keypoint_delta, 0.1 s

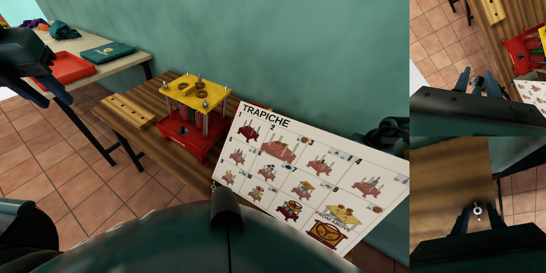R 596 518 345, 11 99 13, 82 -1 -58, 40. L -307 177 261, -6 96 26, 97 -1 24, 34. Base. Head 6 48. Camera 532, 0 74 67, 100 0 0

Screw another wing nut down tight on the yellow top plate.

R500500500532499477467500523 L500500500 B500500500 E501500
